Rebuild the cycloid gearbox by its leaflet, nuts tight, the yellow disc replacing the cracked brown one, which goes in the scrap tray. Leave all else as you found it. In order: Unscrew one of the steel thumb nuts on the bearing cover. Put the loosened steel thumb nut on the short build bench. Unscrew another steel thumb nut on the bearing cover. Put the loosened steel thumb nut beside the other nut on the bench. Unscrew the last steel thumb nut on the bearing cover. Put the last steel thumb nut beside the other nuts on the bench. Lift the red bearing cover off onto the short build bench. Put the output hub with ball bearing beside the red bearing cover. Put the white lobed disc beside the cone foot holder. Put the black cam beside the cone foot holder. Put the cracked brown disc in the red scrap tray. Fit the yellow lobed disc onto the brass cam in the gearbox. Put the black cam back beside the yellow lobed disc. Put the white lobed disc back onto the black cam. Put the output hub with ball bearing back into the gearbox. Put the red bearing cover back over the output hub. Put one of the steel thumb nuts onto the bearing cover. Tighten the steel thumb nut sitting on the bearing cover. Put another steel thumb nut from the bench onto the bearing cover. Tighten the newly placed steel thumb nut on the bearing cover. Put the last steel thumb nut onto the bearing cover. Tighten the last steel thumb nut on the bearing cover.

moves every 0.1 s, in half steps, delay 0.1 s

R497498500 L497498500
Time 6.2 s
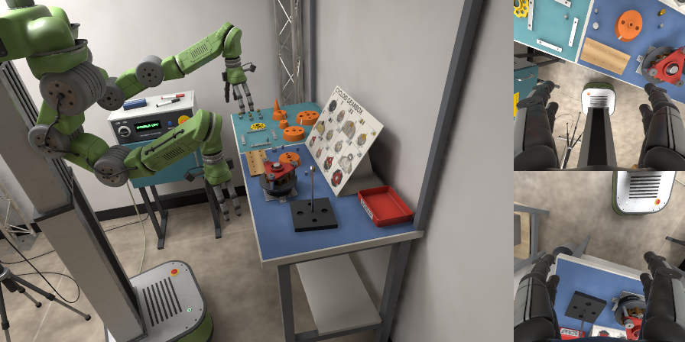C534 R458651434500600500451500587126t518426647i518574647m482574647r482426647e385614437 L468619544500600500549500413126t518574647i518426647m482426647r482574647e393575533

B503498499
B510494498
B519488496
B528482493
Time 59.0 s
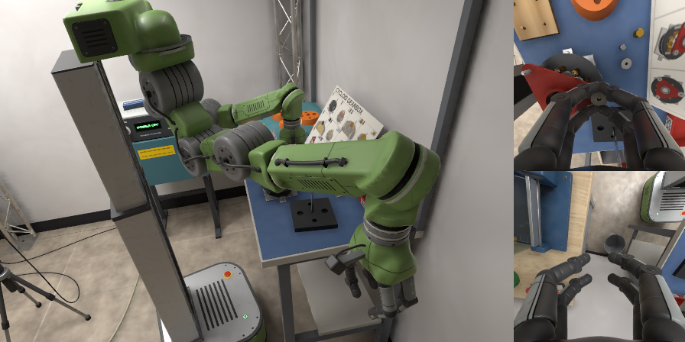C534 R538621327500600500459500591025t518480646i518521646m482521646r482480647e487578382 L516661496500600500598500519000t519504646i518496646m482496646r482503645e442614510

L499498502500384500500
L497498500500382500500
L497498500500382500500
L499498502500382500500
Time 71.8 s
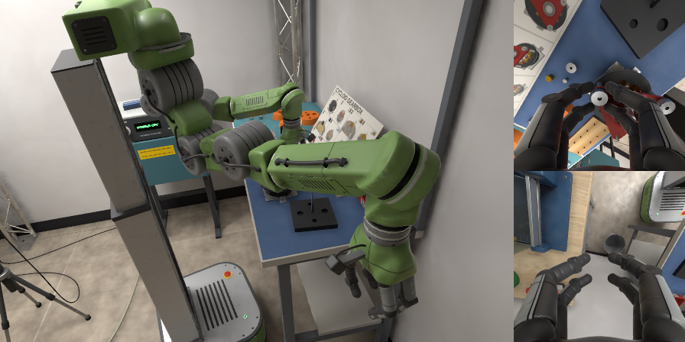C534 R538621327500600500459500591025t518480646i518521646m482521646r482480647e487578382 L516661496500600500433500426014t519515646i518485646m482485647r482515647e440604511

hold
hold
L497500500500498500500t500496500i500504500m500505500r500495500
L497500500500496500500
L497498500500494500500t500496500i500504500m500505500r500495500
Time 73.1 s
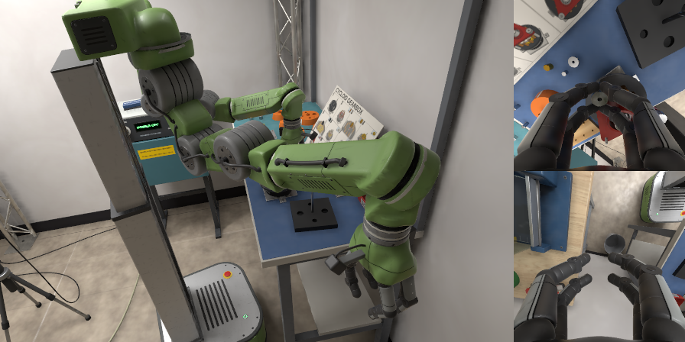C534 R538621327500600500459500591025t518480646i518521646m482521646r482480647e487578382 L516661496500600501469500405000t519507646i518494646m482493647r482505646e441606510

L497498500498382499500t500493497i500510496m500514495r500488495
L497496500500380500500t500492497i500511495m500515494r500487494
L499496502500382500500i500512494
L499498502500382500500m500513493
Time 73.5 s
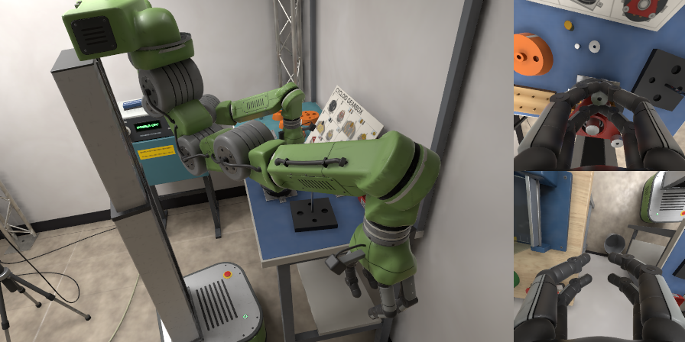C534 R538621327500600500459500591025t518480646i518521646m482521646r482480647e487578382 L516661496500600500543500410000t519506646i518495646m482495647r482503646e441609510

L499498502500382500500t500492496r500488494
L499498502500382500500
L499498502500382500500m500514493
L499498502500382500500
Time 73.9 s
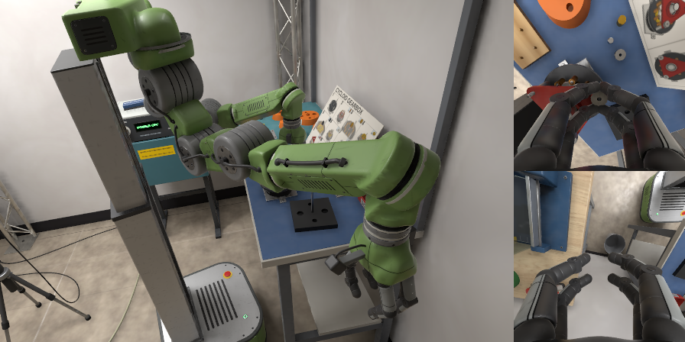C534 R538621327500600500459500591025t518480646i518521646m482521646r482480647e487578382 L516661496500600500597500475000t519506646i518495646m482495647r482503645e442613510

L499498502500382500500
L497498500500382500500
L497498500500382500500
L497498500500384500500
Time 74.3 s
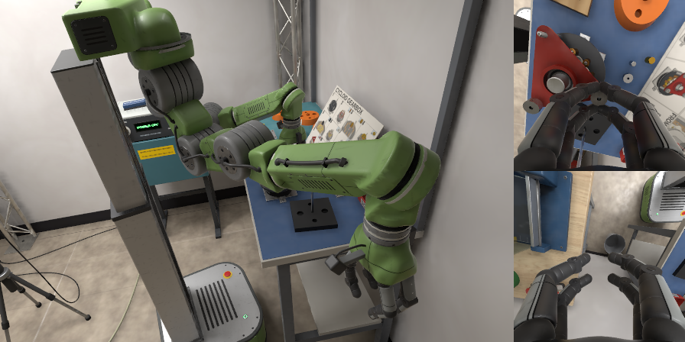C534 R538621327500600500459500591025t518480646i518521646m482521646r482480647e487578382 L516661496500600500575500566000t519506646i518495646m482495647r482503645e442617510

L499498502500382500500
L499498502500382500500
L497496500500382500500
L497498500499382502500
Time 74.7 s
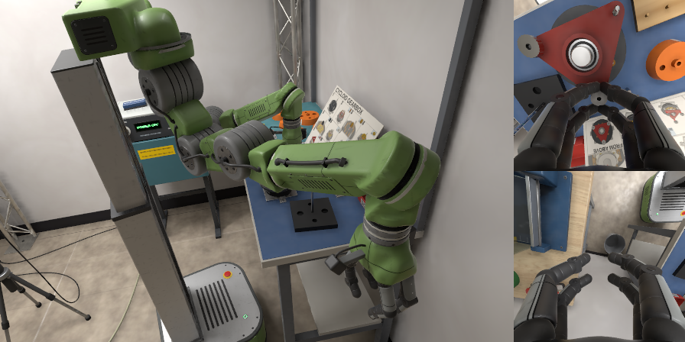C534 R538621327500600500459500591025t518480646i518521646m482521646r482480647e487578382 L516661496500600500498500600000t519506646i518495646m482495647r482503645e443621510

L499498502499382502500
L499498502500382500500e505504497
L497498500500382500500
L497496500500384500500e503500500
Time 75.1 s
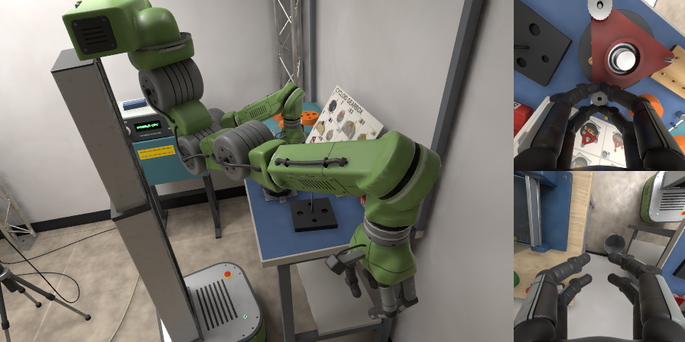C534 R538621327500600500459500591025t518480646i518521646m482521646r482480647e487577382 L516661496500600500423500563000t519506646i518495646m482496646r482503645e444622510

L497498500500382500500e503498500
L497498500500382500500e501498498
L497498500500382500500e501500498
L497498500501382498500
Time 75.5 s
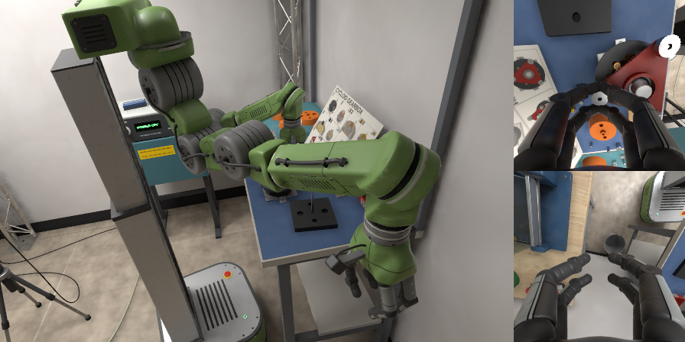C534 R538621327500600500459500591025t518480646i518521646m482521646r482480647e487577382 L516661496500600500400500492000t519506646i518495646m482496646r482503646e444622510

L497496500501390498500
L497496500498430499500
L499498502498474499500
Lt499493497i500510495m500512494r500490495
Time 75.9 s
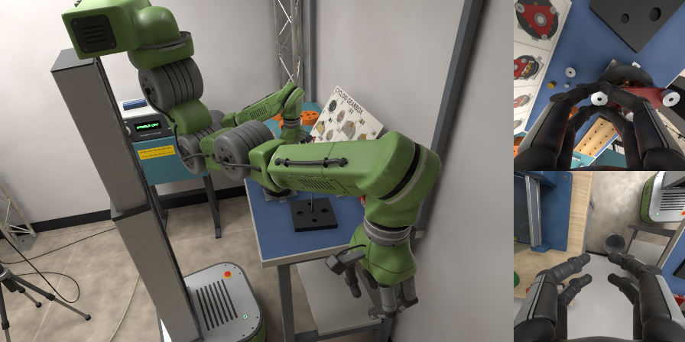C534 R538621327500600500459500591025t518480646i518521646m482521646r482480647e487577382 L516661496500600500424500434000t519506646i518495646m482496646r482503645e445624510

Lt499492497i500511495m500513494r500489495
hold
L497498500500504500500t500496498i500506497m500507496r500494497
L497498500500512500500t500503499i500497499m500497498r500504499
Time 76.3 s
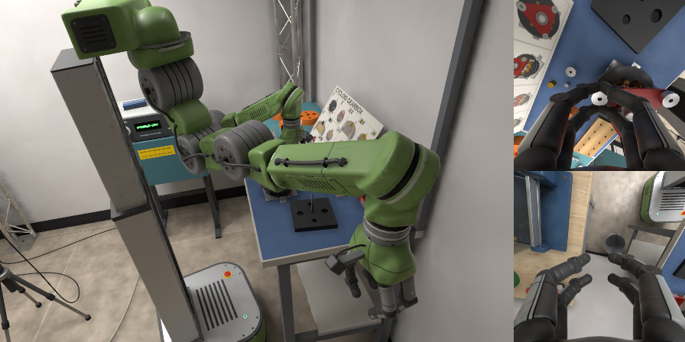C534 R538621327500600500459500591025t518480646i518521646m482521646r482480647e487577382 L516660496500600500424500435000t518506646i518495646m482496646r482503646e445624510

L497498500500552500500t500508500i500491501m500490500r500511501
L497498500500594500500t500508501i500491501m500488501r500512502
L497498500500614500500t500507501i500492501m500489502r500511502
L497498500500618500500t500503501i500496501m500495501r500505501
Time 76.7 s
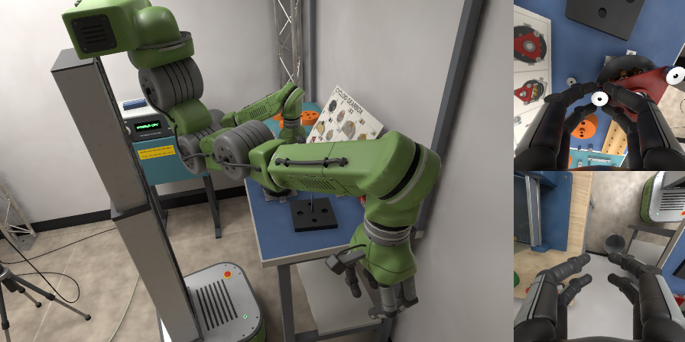C534 R538621327500600500459500591025t518480646i518521646m482521646r482480647e487577382 L516660496500600500401500487012t519514647i518486646m482486646r482514647e444622510

L496498502500620500500t500501500i500499500m500499500r500501500
L497498503500620500500
L497500503500618500500m500501500
L497500500500618500500
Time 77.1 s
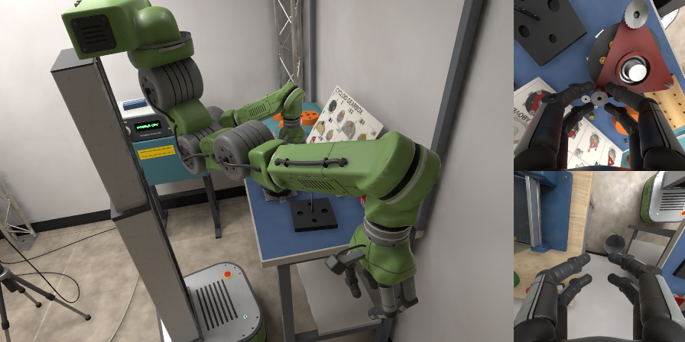C534 R538621327500600500459500591025t518480646i518521646m482521646r482480647e487577382 L516660496500600500427500568014t519515647i518485647m482484647r482516647e443620510

L497500500500620500500
L497498500500620500500
L497498500500620500500
L497498500500618500500
